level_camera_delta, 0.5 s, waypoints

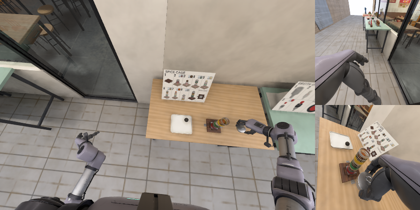R 612 799 127, 0 100 0, -62 0 79, 50, tips 15 13 124, 23 79 126, 5 79 125, -12 43 56, -28 40 50. L -466 764 84, -1 82 58, 98 -10 15, 96, tips 15 12 123, 26 -105 124, 5 -106 125, -16 -106 122, -40 -102 103. Base. Camera 992, 0 93 36, 100 0 0

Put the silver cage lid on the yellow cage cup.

R448464526499441499485t502518497i499491499m500491498r500499501l500500500 L500500500 B500500500
